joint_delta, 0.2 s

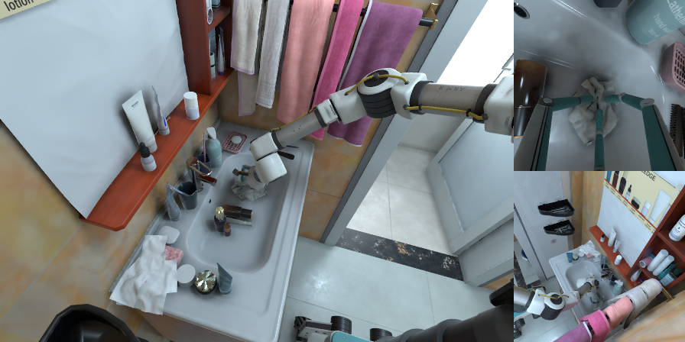R joints 61 43 -99 61 -137 48 -27, 628 -441 50, 38 -38 -85, -31 -91 27, 24, tips 0 -20 198, 15 9 197, -16 9 197. Torso joints 513. Base. Camera 453 211 895, 13 -65 -75, -96 -27 6

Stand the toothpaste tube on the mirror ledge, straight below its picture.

R534534486587496549526515t500494502i508504502m493504502
